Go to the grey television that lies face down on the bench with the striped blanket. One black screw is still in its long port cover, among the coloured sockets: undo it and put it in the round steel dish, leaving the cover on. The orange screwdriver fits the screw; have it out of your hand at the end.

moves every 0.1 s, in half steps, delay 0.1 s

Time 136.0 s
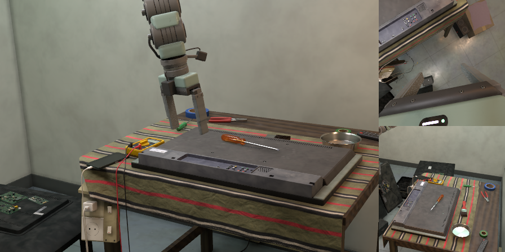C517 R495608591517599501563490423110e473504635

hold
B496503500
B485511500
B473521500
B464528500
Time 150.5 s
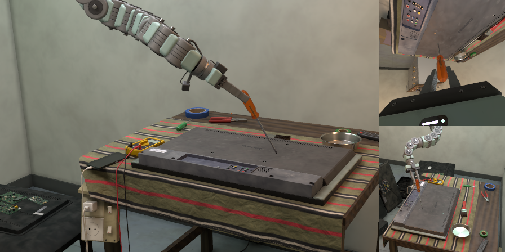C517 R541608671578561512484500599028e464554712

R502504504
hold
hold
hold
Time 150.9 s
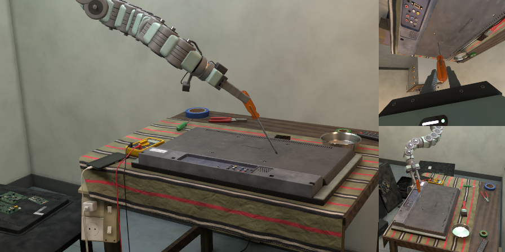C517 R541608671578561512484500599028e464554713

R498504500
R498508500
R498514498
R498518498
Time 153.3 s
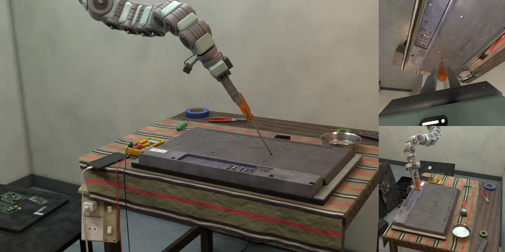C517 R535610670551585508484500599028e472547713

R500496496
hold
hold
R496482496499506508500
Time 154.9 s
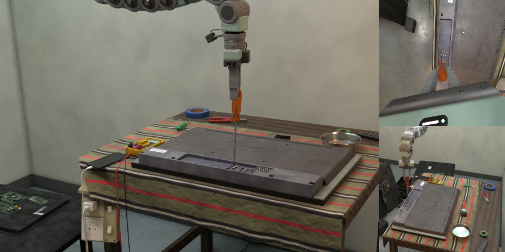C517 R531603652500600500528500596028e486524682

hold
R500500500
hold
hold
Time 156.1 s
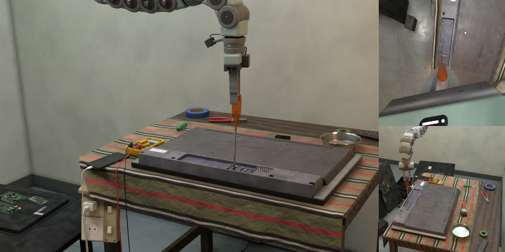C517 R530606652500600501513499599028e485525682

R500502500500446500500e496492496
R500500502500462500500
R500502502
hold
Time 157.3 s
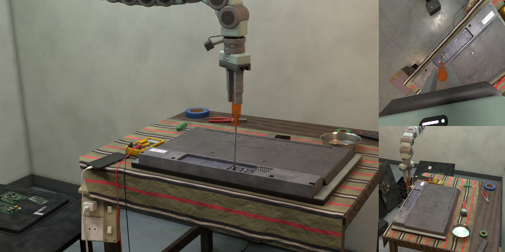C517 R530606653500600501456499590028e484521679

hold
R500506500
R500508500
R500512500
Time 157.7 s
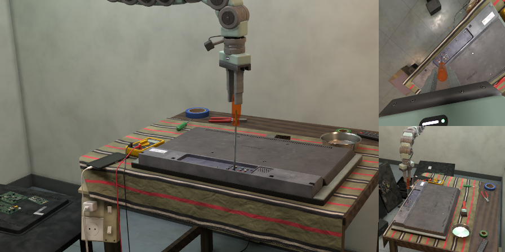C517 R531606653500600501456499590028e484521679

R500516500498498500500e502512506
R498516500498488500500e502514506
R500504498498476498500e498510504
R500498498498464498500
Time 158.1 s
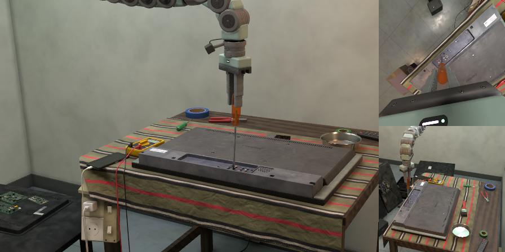C517 R530608653500600500445500584025e484523680

R500500500500460500500e500498500
R502498500500474500500
hold
hold
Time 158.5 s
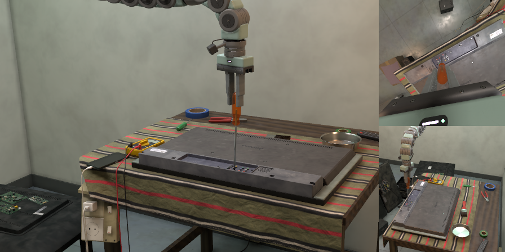C517 R530608653500600500433500574025e484523680

R500498500500500500500
hold
R500496500
R502492500500504500500
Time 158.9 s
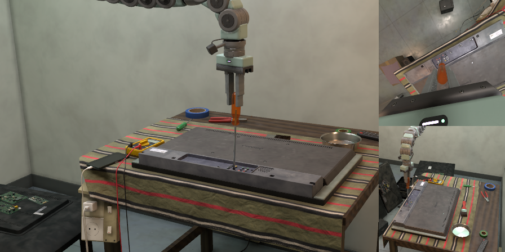C517 R530608653500600500433500574025e484523680

R502490500500526500500
R502492500500552500500
R502496500500578500500e511522515
R504500500500594500500e508510507
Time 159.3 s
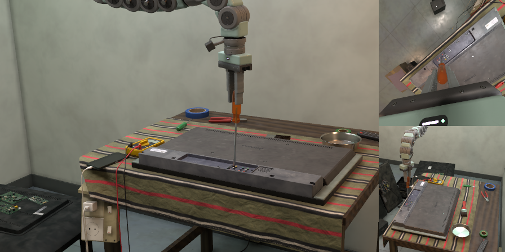C517 R531607653500600500462500593025e485527683

R502498496500598502500
R500500498500588500500e508510503
R500500500500554500500
hold
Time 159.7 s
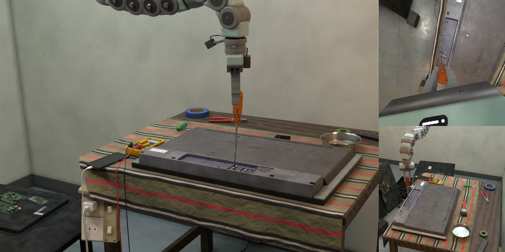C517 R531607652500600500521500598025e486528684

hold
hold
R500502498500500500500
R500504496
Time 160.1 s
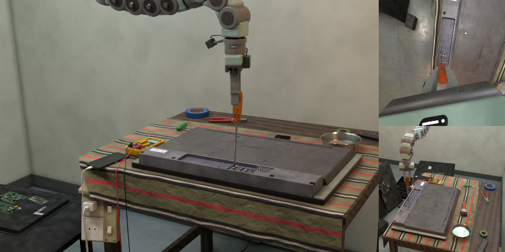C517 R531607652500600500521500598025e486528684

R500506498
R500506500500498500500
R500506502500486500500
R500504500500472500500
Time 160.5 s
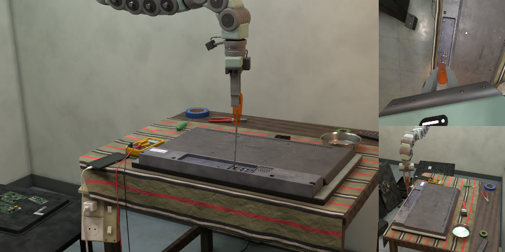C517 R531608652500600500515500599025e486528683

R500502502500454500500
R500502502500446500500e493480487
R500502500500462500500
R498502500
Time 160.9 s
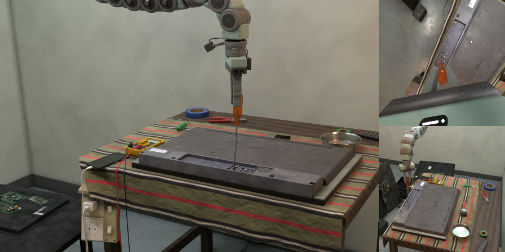C517 R531608652500600500485500599025e486525681

hold
hold
hold
hold
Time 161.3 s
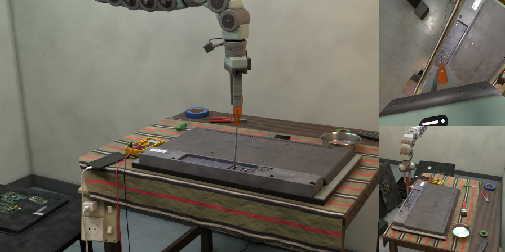C517 R531608653500600500485500599025e485525681

hold
R498502502
hold
hold
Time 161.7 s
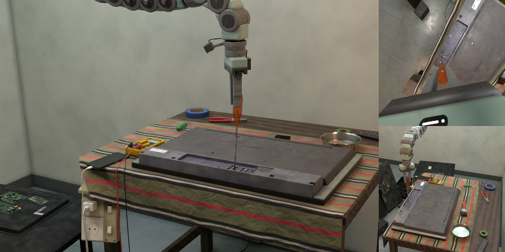C517 R531609653500600500485500599025e485526682

hold
R498502500500486500500
R498502502500470500500
R498502502500454502500
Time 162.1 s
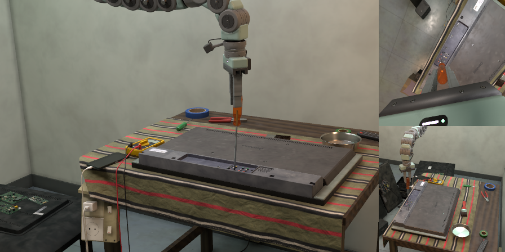C517 R531609653501600500471500596025e484525681

R500504502500446502500e502488494
R498502500500462500500
hold
hold
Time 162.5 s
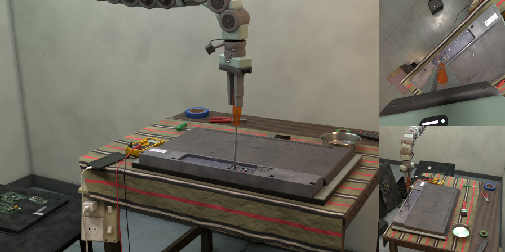C517 R531609653500600500451500587025e484523680

hold
R500504500500498502504
hold
hold
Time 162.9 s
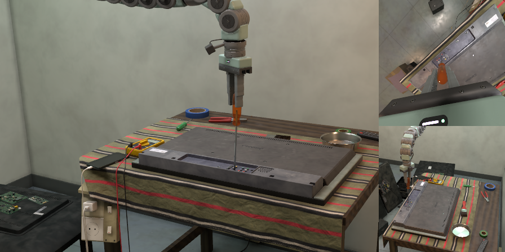C517 R531609653500600501450499587025e484523680

hold
hold
hold
R498506500
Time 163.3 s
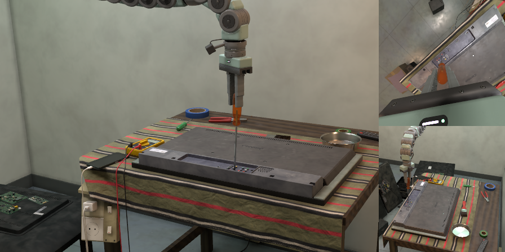C517 R531609653500600501450499587025e484523680

R498508500
R500514500
R500520500e506518506
R498518500498490500500e503520508
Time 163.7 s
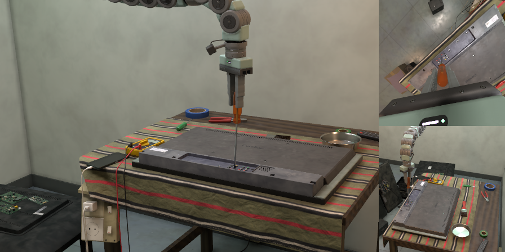C517 R531610653499600501450499586025e485524680

R500508502498476498500e498512506
R498508500500464498500e494502500
R498508500500460498500e494500498
R500508502498474498500e496504502
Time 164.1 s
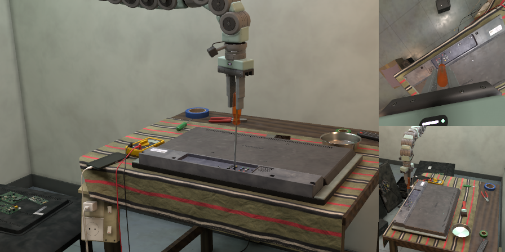C517 R531610653499600501432499573025e485524680

R500508500498490498500
R500508500
hold
R500508500498500498490
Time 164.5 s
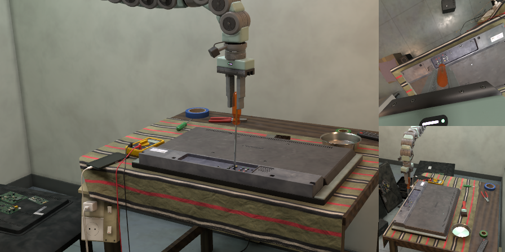C517 R531610654499600501428499570025e485524680

R502506502498496498500e497510508
R502504504498490498500e499516512
R504502506498486500500e505516516
R506502506500488498500
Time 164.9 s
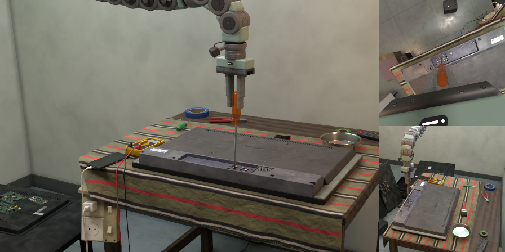C517 R531610654499600500424499565025e485525682

R504502504500494498500
R502500502500498498500
R502500500
hold
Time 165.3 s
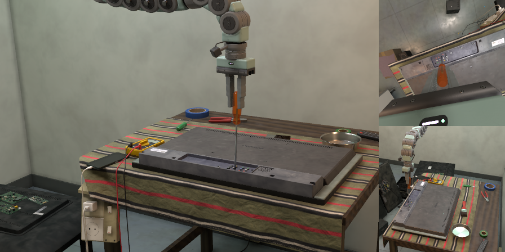C517 R531610655500600500422500563025e485526683

R500500500500498500500
R500502502500486500500
R498502502500472500500e498498498
R496502502500456500500e496504504
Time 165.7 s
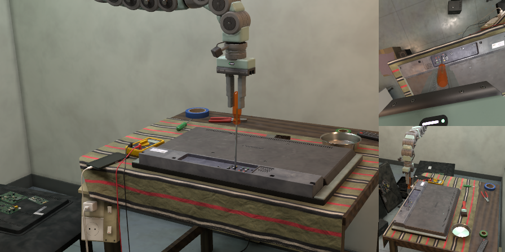C517 R531610655500600500416500554025e485525682

R496504504500446500500
R498502502500462500500
hold
hold
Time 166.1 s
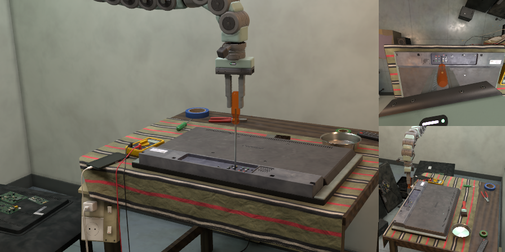C517 R531611655500600500405500531025e484524682

R500502502500498500500
hold
hold
R498504500500488500500e501514508
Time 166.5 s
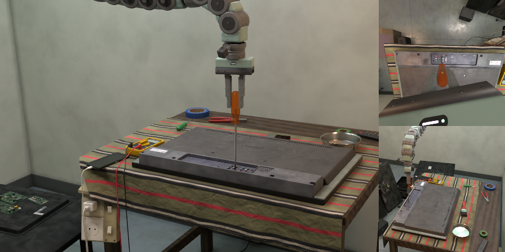C517 R531611655500600500405500530025e484524682

R498504500500472500500e501518512
R498504502500454500500
R496502498500446500500e496502502
R496500496500462500500
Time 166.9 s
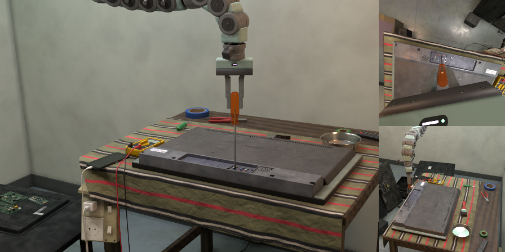C517 R530611655500600501400500498025e484526682

R500502500498484500500
hold
R500500498
hold
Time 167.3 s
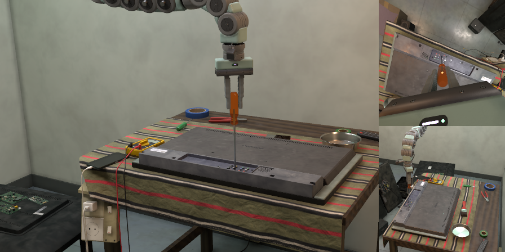C517 R530611655500600501400500494025e484526683

R500494498
R500488498
R498490498
R498498498500498500500
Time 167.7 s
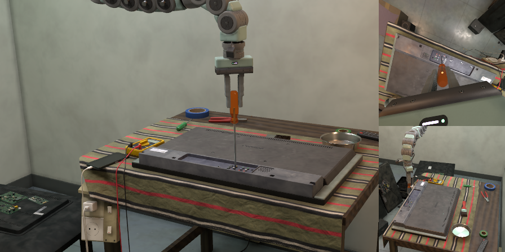C517 R530610655500600500400500494025e484526683

R496504498500488502500
R498506498500474502500e504504500
R498506500500456500500e500508502
R498506502500448498500e496508502
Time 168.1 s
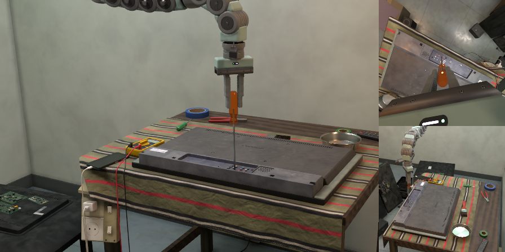C517 R529611655499600500403499476025e484526683

R498502500500464500500
hold
hold
hold
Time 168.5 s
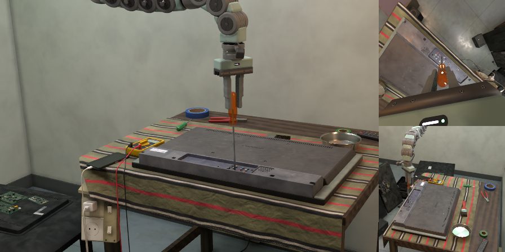C517 R529611655500600500408500461025e483526683

R500500500500500500504
hold
hold
hold
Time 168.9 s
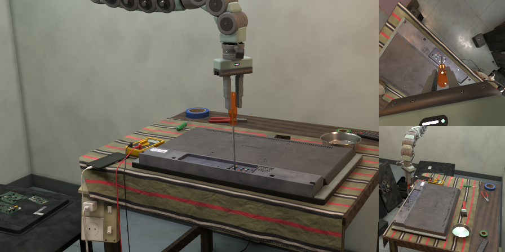C517 R529611655500600500408500461025e483526683

R500502500
hold
R500504500
R500508502
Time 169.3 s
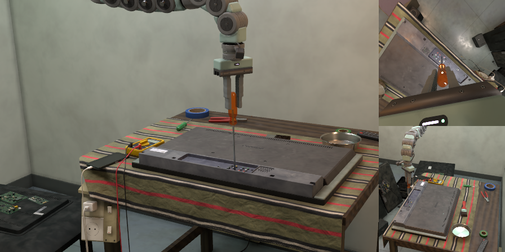C517 R529611655499600500408499461025e483526683

R502514502
R502518504500498500500
R500500502500500500500
hold
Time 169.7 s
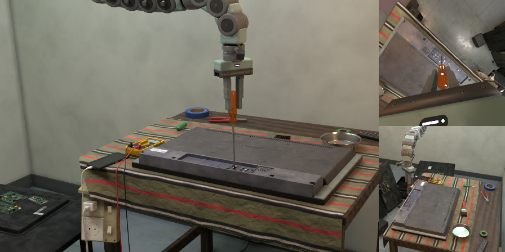C517 R529611655499600500408499461025e484526683

R502494498
hold
hold
R502500498500500500490
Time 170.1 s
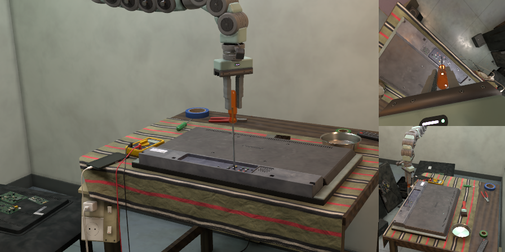C517 R529611655499600500408499461025e484526683

R502502498
R502504498
R500506500500502500500
R500506500500514500500
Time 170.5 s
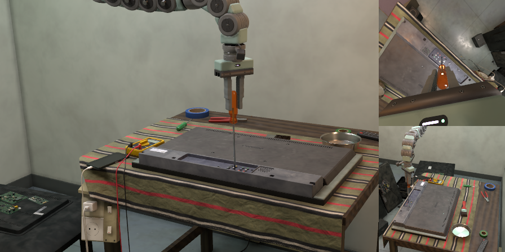C517 R530612655499600500408499461025e484526682

R500504500500528500500
R502502500500546500500
R504504500500554500500
R502504500498538500500
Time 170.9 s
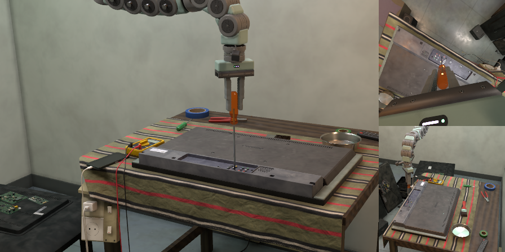C517 R530612655499600501401499490025e486530684

hold
hold
hold
R500504498500508498500
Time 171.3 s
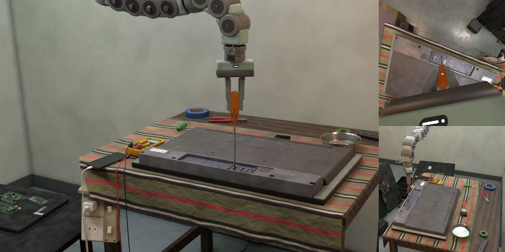C517 R530612655499600500400499496025e486531685

R500504496500518498500
R502504496498524500500
R504504498498526500500e500498500
R502504498498532500500e498494496
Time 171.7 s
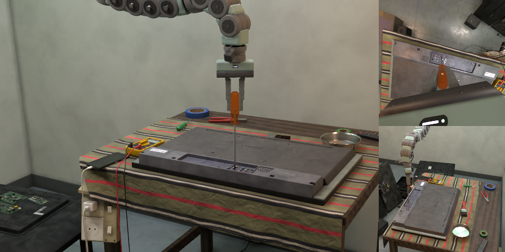C517 R531612654498600501401498512025e487530684

R500504496498534498500
R500504498498522498500
hold
hold
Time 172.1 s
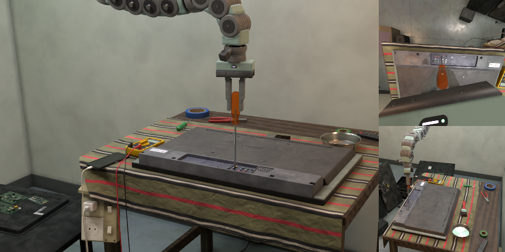C517 R530612654499600501404499527025e487530684

hold
hold
R502504500498510500500
R502502498498520500500
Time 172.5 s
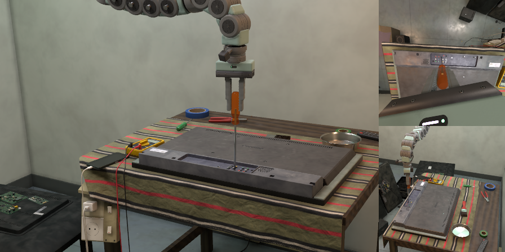C517 R531612654499600501405498530025e487530684

R502502498498530500500e500500502
R500502496498536498500
R502500496498542498500e494496498
R502502496498542498500
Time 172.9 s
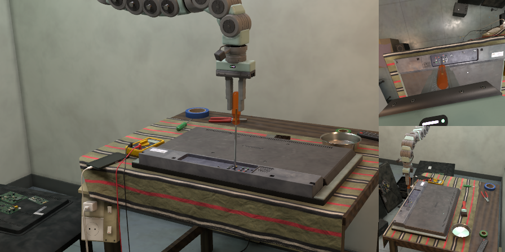C517 R531612654499600501415499553025e487529683

R500500496498528498500e494498498
R500502502
R500502500500502500500
hold
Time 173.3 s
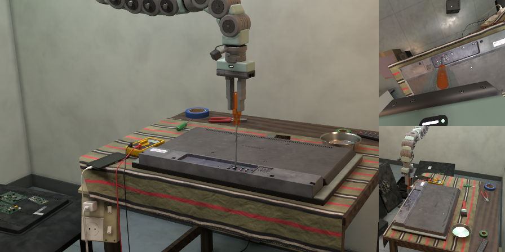C517 R531612653499600500422499563025e486529683

hold
R498502502
R496502504
hold
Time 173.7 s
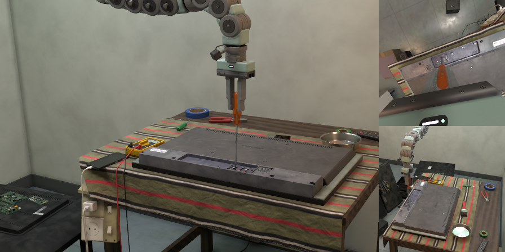C517 R531612654500600500422500563025e486529684

R496504502
R496502502502496502500
R496502504502492502500
R496504504502488500500
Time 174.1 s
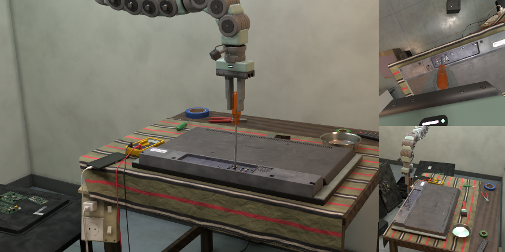C517 R530613654500600500420499560025e486530684

R496500502500488500500
R498500502500492500500
hold
hold
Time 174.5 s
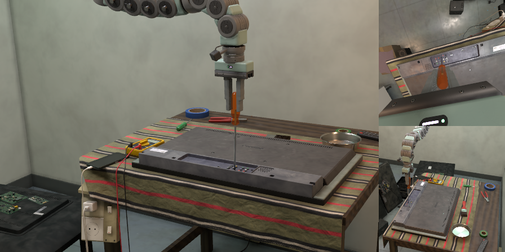C517 R530613654500600500417500556025e485530684

R498500502502500502500
hold
hold
R500502500502506502500
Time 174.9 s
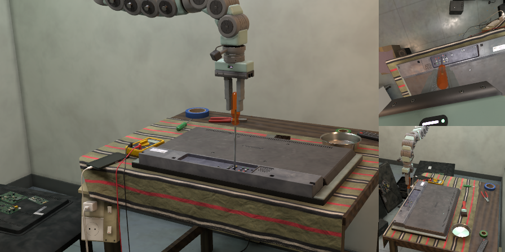C517 R530613654500600500417500556025e485530684

R502502498502514502500
R502502498502526500500
R502504498500536500500
R502504498500540500500e502502498
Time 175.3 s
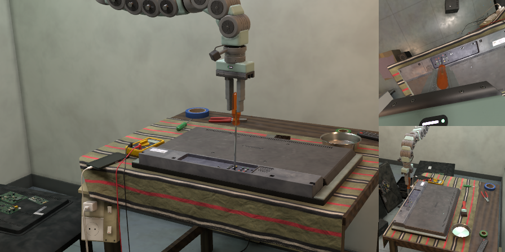C517 R531613654499600501428499569025e486530684

R502504500500536500500e499492492
R498502498500524498500
hold
hold
